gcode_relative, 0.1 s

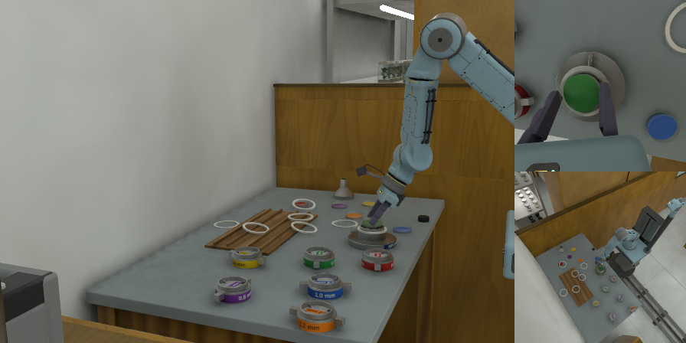R 523 13 75, 52 16 -84, 29 -96 0, 54. Base. Camera 182 1540 505, 40 -90 -19, -91 -40 -2

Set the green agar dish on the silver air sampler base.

G91 G1 X0.2 Y-0.2 Z-2.4 A0.0 B0.0 C0.0 S52.9
